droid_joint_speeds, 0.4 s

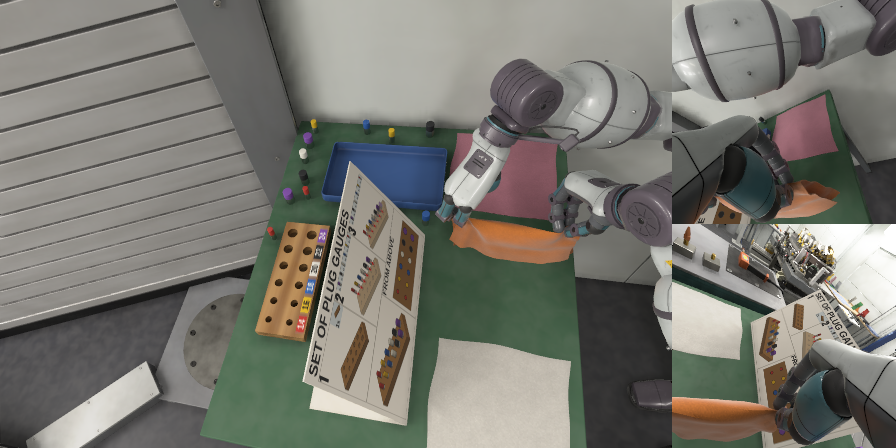R joints 44 28 -12 94 46 -85 -28, 760 -280 191, 9 -11 -99, 74 68 -1, 0, tips 21 51 151, 31 67 155, 6 62 152. L joints 56 7 -55 101 47 -81 -14, 576 -229 191, 13 3 -99, -18 98 1, 0, tips 22 -51 151, 29 -69 153, 6 -64 153. Torso joints 555. Base. Camera 911 193 945, 10 -53 -84, -99 3 -14

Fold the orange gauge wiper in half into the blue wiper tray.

[0.01, 0.01, 0.01, 0.01, 0.01, -0.01, 0.00, 1.00, 0.000, 0.000, 0.000, 0.000, 0.000, 0.000, 0.000, 0.000, 0.000, 0.01, -0.01, 0.00, 0.00, 0.00, -0.01, 0.01, 1.00, 0.000, 0.000, 0.000, 0.000, 0.000, 0.000, 0.000, 0.000, 0.000, 0.000, 0.000, 0.000, 0.000]
